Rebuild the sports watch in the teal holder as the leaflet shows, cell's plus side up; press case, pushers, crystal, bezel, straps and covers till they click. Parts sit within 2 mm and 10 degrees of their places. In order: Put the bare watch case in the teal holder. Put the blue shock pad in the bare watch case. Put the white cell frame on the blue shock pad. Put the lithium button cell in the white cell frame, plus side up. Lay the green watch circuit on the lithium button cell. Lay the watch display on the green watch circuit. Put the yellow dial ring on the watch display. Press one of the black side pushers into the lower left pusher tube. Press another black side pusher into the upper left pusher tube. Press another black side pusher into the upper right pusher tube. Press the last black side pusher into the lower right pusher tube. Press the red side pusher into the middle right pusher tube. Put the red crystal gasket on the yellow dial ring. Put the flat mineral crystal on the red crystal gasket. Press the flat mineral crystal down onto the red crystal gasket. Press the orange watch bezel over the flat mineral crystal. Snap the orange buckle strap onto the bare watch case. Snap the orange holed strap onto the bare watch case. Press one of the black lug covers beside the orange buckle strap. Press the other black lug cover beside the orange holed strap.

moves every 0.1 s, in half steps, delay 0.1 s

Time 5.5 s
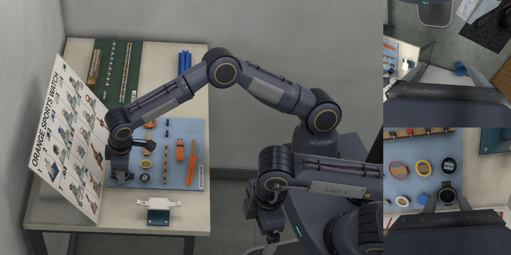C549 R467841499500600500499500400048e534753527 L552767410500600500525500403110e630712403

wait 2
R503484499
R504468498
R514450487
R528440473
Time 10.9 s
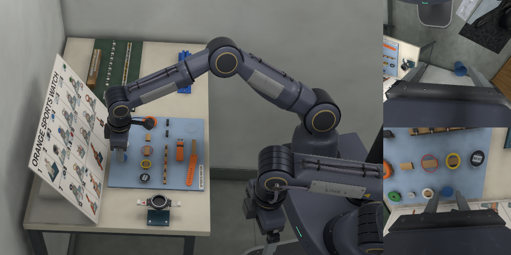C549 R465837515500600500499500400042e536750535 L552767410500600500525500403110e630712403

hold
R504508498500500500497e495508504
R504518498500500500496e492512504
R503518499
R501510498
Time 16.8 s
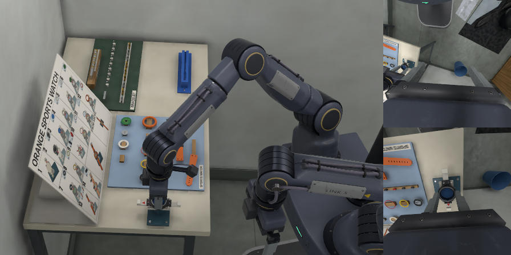C549 R496828469500600501499501400041e547735517 L552767409500600500525500403110e630712403

hold
hold
hold
hold
R503486502
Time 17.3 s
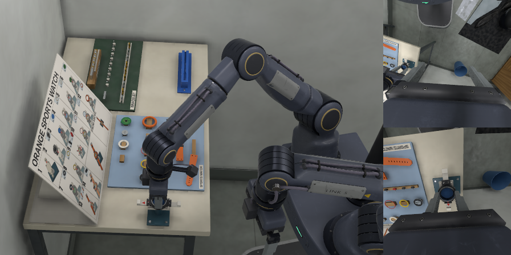C549 R496828469500600501499501400037e547735517 L552767409500600500525500403110e630712403

R501476506
R489470526
R475472553
R460482582
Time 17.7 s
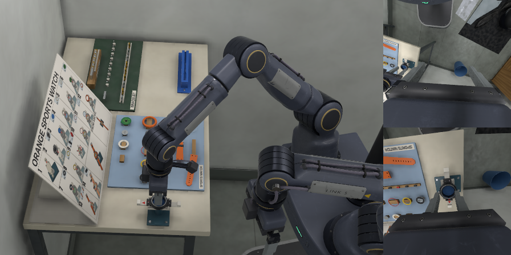C549 R495824471500600501499501400037e548734519 L552767409500600500525500403110e630712403

R451490600499500502503
R448498607
R446504611500500500500
R446510606
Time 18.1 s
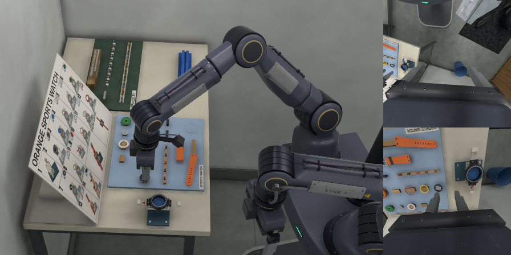C549 R485822491500600500499500400037e547734529 L552767410500600500525500403110e630712403

R447516609
R450524604
R453532596
R463538579
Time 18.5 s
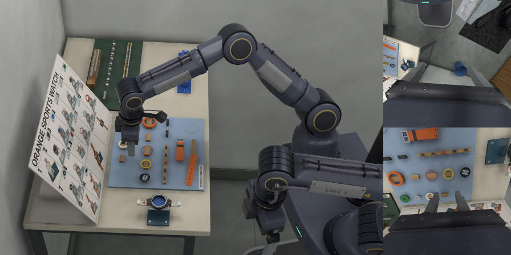C549 R473826514500600500499500400040e543740537 L552767410500600500525500403110e630712403

R472540558
R483538535
R494532515
R499516504
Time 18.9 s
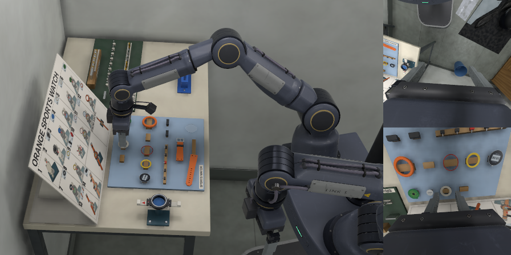C549 R466834528501600500499500400040e538748542 L552767410500600500525500403110e630712403

hold
hold
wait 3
R502498497
hold
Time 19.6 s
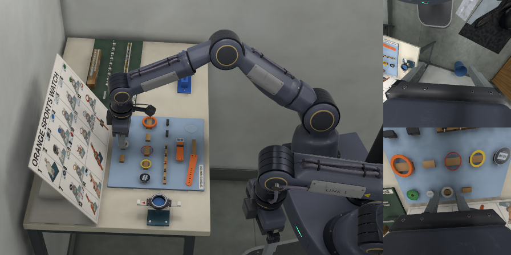C549 R465837528500600500499500400040e538749542 L552767410500600500525500403110e630712403

hold
hold
R503506499
R504514501
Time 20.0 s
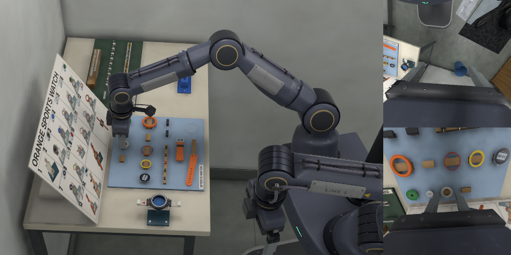C549 R465837528500600500499500400040e538749542 L552767410500600500525500403110e630712403

R503516502
R502510501
R503504499
R503502499
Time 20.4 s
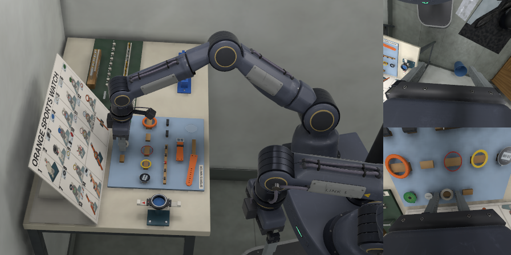C549 R466840528500600500499500400040e537751542 L552767410500600500525500403110e630712403

hold
hold
R502498501500500500489
hold
hold
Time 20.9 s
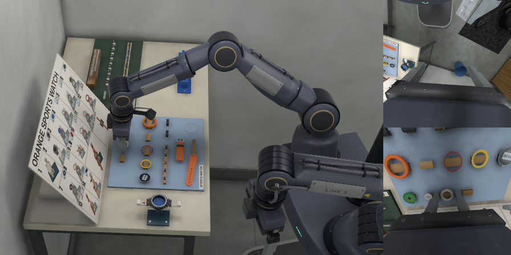C549 R466840528500600500499500400040e537751542 L552767410500600500525500403110e630712403

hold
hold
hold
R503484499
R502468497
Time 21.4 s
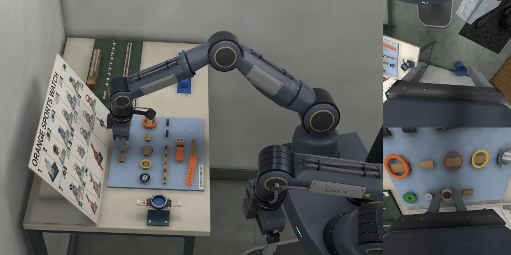C549 R466840528500600500499500400031e537751542 L552767410500600500525500403110e630712403

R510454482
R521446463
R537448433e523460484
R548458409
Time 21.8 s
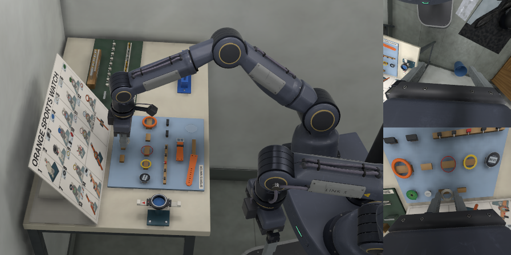C549 R467832524500600500499500400032e540746540 L552767410500600500525500403110e630712403

R553468398
R557476393
R556486395
R557490393
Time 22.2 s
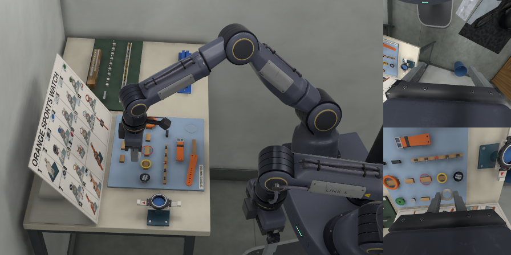C549 R478825503500600500499500400032e545737534 L552767410500600500525500403110e630712403

R556496398
R553500403
R546506413
R538510431
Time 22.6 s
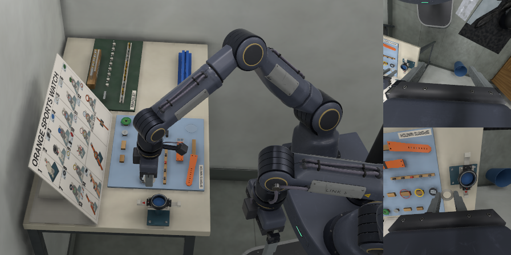C549 R490824480500600500499500400031e548734523 L552767410500600500525500403110e630712403

R527512453
R517514473
R508508488
R504502498
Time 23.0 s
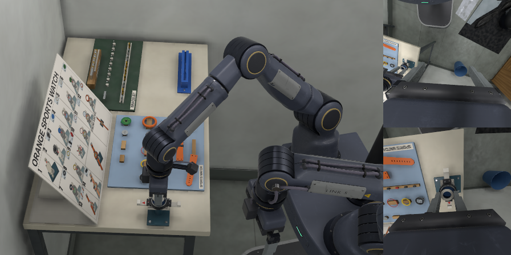C549 R496827469500600500499500400031e548734517 L552767409500600500525500403110e630712403

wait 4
R501498503
hold
R501500503
hold
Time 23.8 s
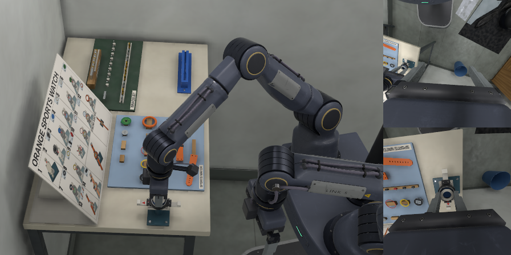C549 R496827469500600500499500400031e548734517 L552767409500600500525500403110e630712403

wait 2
R503502502
R503504502
hold
R502500501500500500505
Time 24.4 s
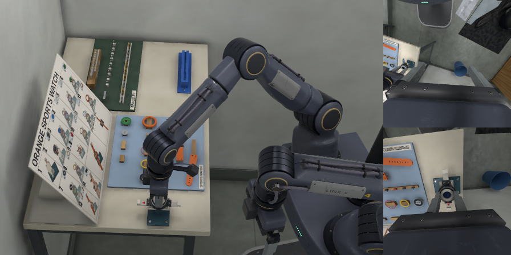C549 R496828469500600500499500400031e548735517 L552767409500600500525500403110e630712403

R502500501
hold
hold
hold
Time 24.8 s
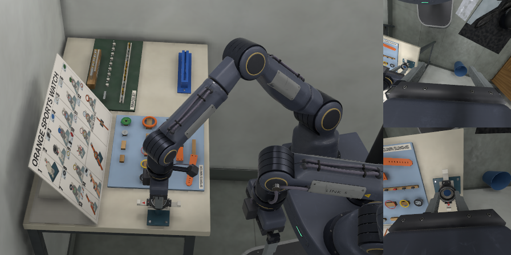C549 R496828469500600500499500400036e548735517 L552767409500600500525500403110e630712403

hold
R502486501
R499476504
R492472526
R480474554
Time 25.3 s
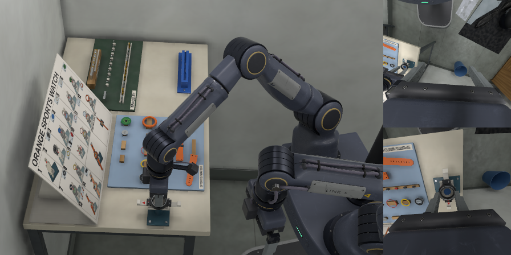C549 R496826469500600500499500400036e548734517 L552767409500600500525500403110e630712403

R468480582
R461488599500500500496e495504557
R457496609
R454500612499500502492
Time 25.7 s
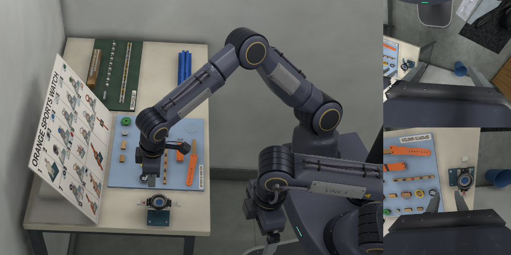C549 R489822485500600500499500400036e549733526 L552767409500600500525500403110e630712403

R455504610
R455508610500500500491
R456512606
R455518607
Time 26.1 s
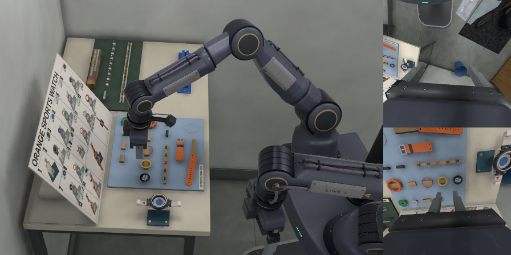C549 R479823509500600499499499400027e547736537 L552767410500600500525500403110e630712403

R459524605
R464530594
R470536579
R475538561
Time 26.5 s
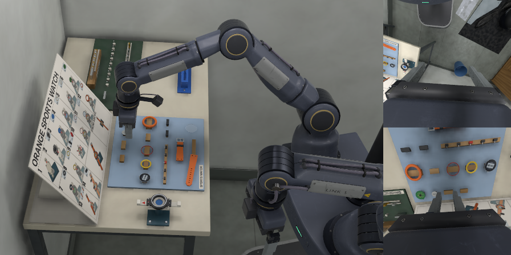C549 R470828531500600499499499400027e542743545 L552767410500600500525500403110e630712403

R486534534
R494528515
R499516504
hold
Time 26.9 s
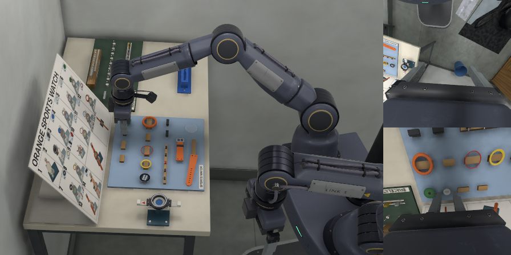C549 R466836540500600499499499400027e539750548 L552767410500600500525500403110e630712403

R503498499
hold
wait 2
R502498497
hold
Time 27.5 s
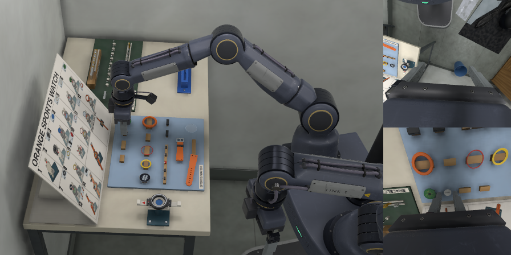C549 R466837540500600500499500400027e539750548 L552767410500600500525500403110e630712403

hold
hold
R503506499
R503516499
R503518499
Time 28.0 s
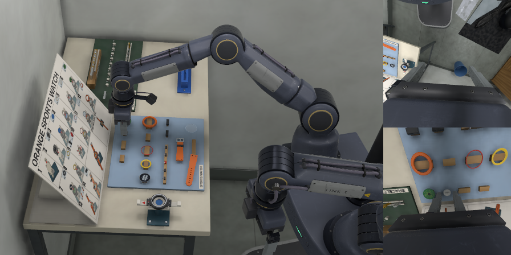C549 R466837540500600500499500400027e539750548 L552767410500600500525500403110e630712403

R501510498
R501504498
hold
R502500501
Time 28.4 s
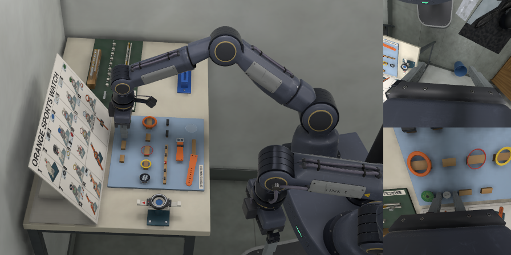C549 R466840540500600500499500400027e538751547 L552767410500600500525500403110e630712403

R503500499500500500488
R503498499
hold
hold
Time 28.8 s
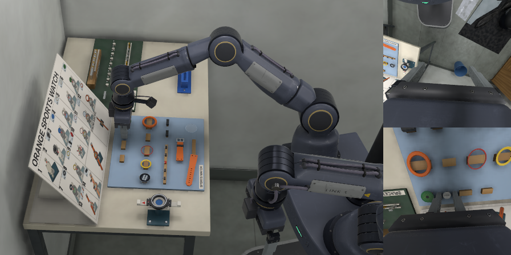C549 R466841540500600500499500400027e538751547 L552767410500600500525500403110e630712403

hold
hold
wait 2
R503486499
R502470497
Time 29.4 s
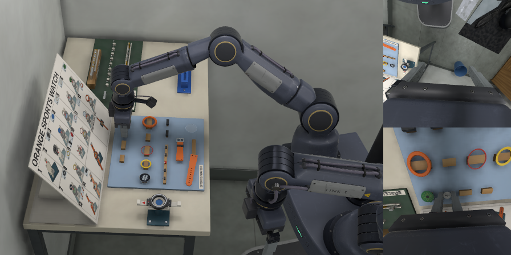C549 R466840540500600500499500400019e538751547 L552767410500600500525500403110e630712403

R510454482
R518448464
R531452434
R540460411
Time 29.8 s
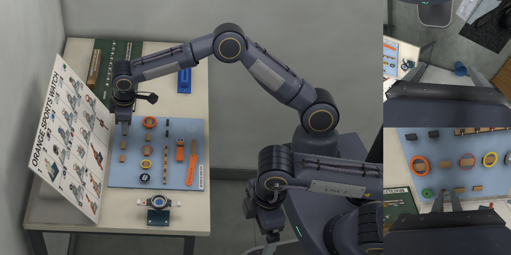C549 R467832536500600500499500400019e541746546 L552767410500600500525500403110e630712403

R546466395
R547476394e517470468
R549484390500500500500e514476466
R548488392
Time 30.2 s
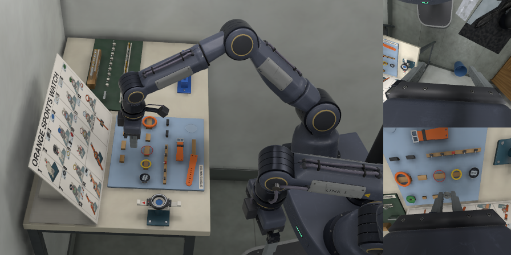C549 R476825515500600500499500400019e545737539 L552767410500600500525500403110e630712403

R548492392
R548494392
R548498395
R545502400
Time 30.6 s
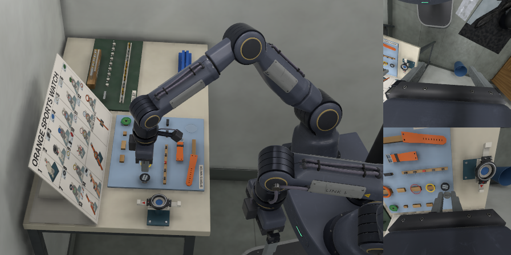C549 R486824491500600500499500400019e548734529 L552767410500600500525500403110e630712403

R539508415
R531510434
R522512454
R512514472
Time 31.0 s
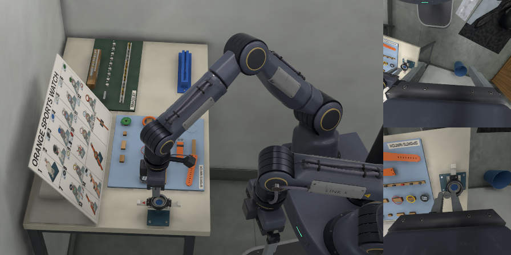C549 R494825472500600500499500400019e548734519 L552767409500600500525500403110e630712403

R507510486
hold
hold
hold
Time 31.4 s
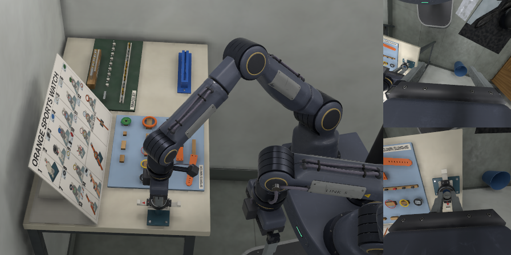C549 R496827468500600500499500400019e548735517 L552767409500600500525500403110e630712403

hold
hold
R502498504
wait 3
R501502503
R501504503
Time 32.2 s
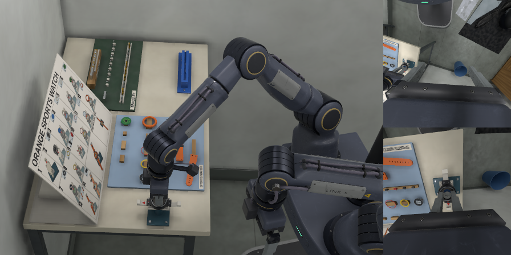C549 R496827469500600500499500400019e548734517 L552767409500600500525500403110e630712403

R502504501
R502502501500500500515
R502500501500500500505
hold
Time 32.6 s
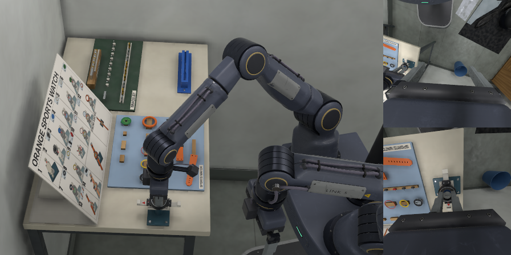C549 R496828469500600500499500400019e548735517 L552767409500600500525500403110e630712403

hold
hold
hold
hold
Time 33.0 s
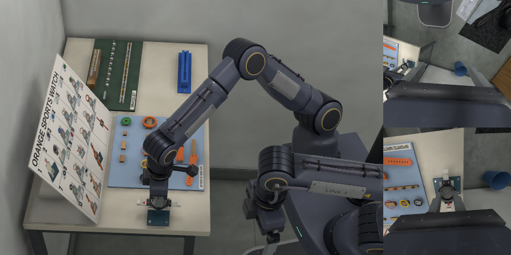C549 R496828469500600500499500400024e548735517 L552767409500600500525500403110e630712403

hold
R502486501
R501476506
R490470532
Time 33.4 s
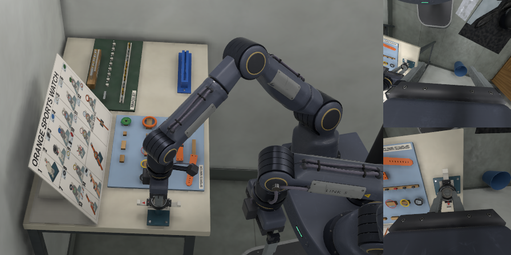C549 R496826469500600500499500400024e548734517 L552767409500600500525500403110e630712403

R478472563500500500503
R467480597
R461488616500500500508
R456494627
